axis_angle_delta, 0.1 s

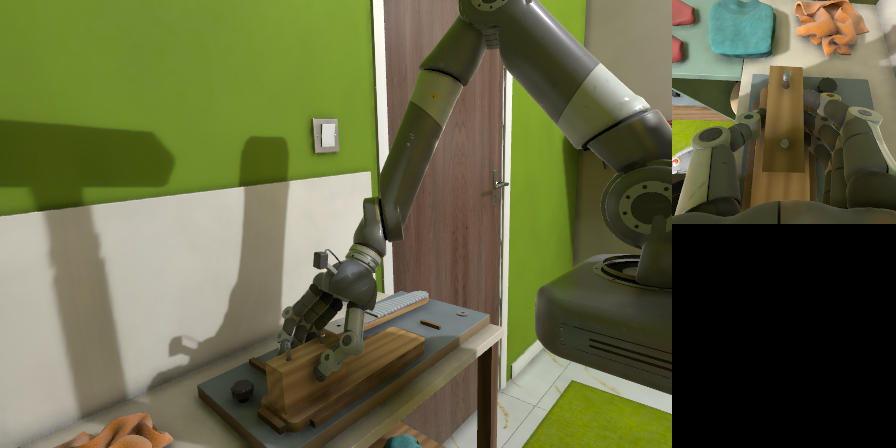R 420 357 95, -3 69 -72, 100 5 0, 38, tips 0 -31 175, 30 30 178, 0 30 178, -30 30 178. Camera -69 685 426, 76 -62 -18, -64 -77 -6

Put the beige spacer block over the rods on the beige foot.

position: 0.0 -0.1 -0.2; rotation: -0.13 0.18 -0.97 0.1; gripper: 2.4; thumb: 0.0 2.1 -0.7; index: 0.0 -1.2 -0.3; middle: 0.0 -1.1 -0.3; ring: 0.0 -1.1 -0.3
